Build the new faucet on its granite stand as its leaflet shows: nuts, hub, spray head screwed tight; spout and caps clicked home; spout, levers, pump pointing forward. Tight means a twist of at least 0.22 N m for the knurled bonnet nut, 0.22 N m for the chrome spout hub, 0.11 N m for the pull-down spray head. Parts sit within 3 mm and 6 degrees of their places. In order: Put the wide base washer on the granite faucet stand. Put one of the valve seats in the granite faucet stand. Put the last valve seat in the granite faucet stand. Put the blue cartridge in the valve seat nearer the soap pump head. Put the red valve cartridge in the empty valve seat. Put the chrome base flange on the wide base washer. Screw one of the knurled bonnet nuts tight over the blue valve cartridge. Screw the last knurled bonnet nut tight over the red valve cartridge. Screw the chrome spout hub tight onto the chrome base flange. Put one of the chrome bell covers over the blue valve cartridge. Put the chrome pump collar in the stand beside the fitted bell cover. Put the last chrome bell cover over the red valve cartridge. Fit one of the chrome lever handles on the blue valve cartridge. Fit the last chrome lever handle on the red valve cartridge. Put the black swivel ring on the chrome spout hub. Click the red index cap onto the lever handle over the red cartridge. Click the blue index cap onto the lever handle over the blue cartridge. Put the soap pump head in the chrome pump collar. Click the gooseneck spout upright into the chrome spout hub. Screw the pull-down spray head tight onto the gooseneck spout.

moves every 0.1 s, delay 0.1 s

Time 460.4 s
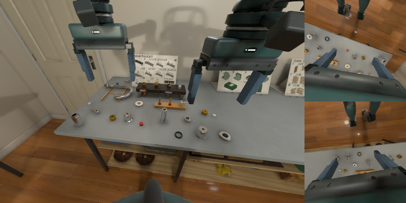C537 R533541300499600500400499501110e601500271 L466537319500600500400500500110e404495279 E500536

hold
R500497500 L500497500
R500490500e500491500 L500490500e500491500
R500482500e500482500 L500481500e500482500
R500477500e500477500 L500477500e500477500
R500479500e500478500 L500479500e500478500
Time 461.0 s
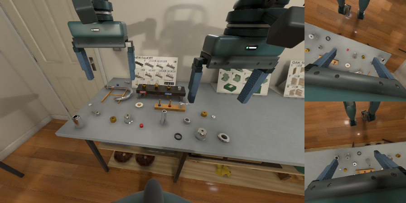C537 R533541300499600500400499501110e601501271 L466536319500600500400500500110e404496279 E500536

R500483500e501481500 L500483500e499480500
R500492500e501489500 L500492500
hold
hold
hold
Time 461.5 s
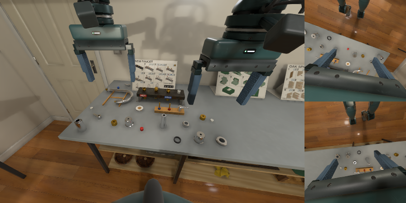C537 R533542300499600500400499501110e601500271 L466538319500600500400500500110e404495279 E500536

hold
R512500507500504500500 L497502501500492499460
R525501515500508500500 L494505503500483498460
R537502523500511500500 L491508505500473497460
R543501526500513500500 L490510505500467497460e490500491
R545501527500514500500e516514490 L488510504499463496460e489499489
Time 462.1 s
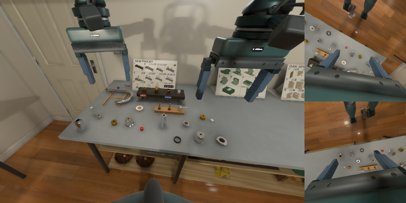C537 R542542305499600500401499511110e606504269 L464539320503600500402503478086e401495278 E500536

R545502527500514500500e513511491 L487510504499462496463e488500489
R545502528501514499500 L487511504499463496500e488501490
R543502527501514499500 L487511504499463496500e488501489
R537501523500512499500 L487511503498462495500e489501489
R528501517500509500500 L488510503498462495500e489502490
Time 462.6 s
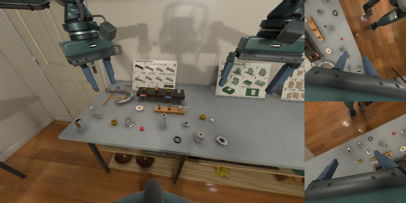C537 R565543319499600500407499536110e613510265 L457545323509600503438508422041e396495272 E500536

R516501510 L487510503498462495500e486508494
R505500503 L486511503497463496500e485510495
L483516501497463497500e483514497
L480523500496463499500e484514496
L475531497496463503500e484517498
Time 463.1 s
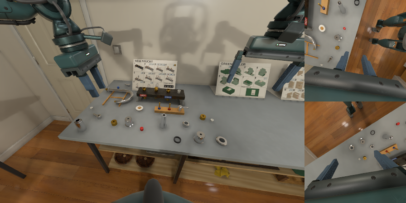C537 R573543324499600500410499543110e614512265 L450551324514599506502506400040e388499268 E500536

L472537494496463506500e484520499
L470539491496463507500e481526500
L470538489497463507500e482526499
L470537487499462507500e483526496
L471535486500463508500e484526495
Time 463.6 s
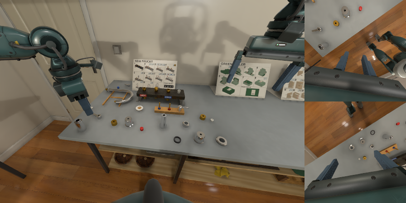C537 R573543324499600500410499543110e614512265 L435570320501600505564503423040e379511268 E500536

L472534484501463508500e484525493
L474531483503464507500e486522491
L478524484503470506500e488520491
L484517487502478505500
L492508494501488503500
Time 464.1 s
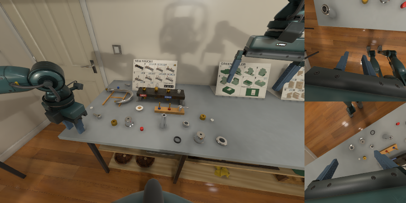C537 R573543324499600500410499543110e614512265 L422587312486599503596514476040e371524263 E500536

L498503498
hold
hold
hold
B502498498
B510494491
